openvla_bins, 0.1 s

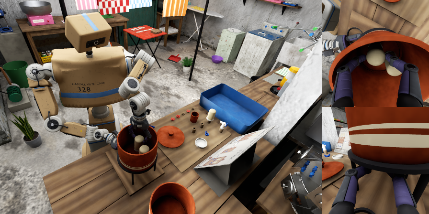R -138 236 937, 90 31 -30, -43 58 -69, 0, tips 0 -5 144, 0 9 146. L -108 156 855, -9 75 65, 89 35 -28, 44, tips 0 32 145, 0 -29 146. Base. Camera 907, 9 -75 -65

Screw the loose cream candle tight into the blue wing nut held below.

128 128 128 128 128 128 0 128 128 128 128 128 128 129 128 128 132 97 101 97 128 128 128 128 128 128 128 128 128
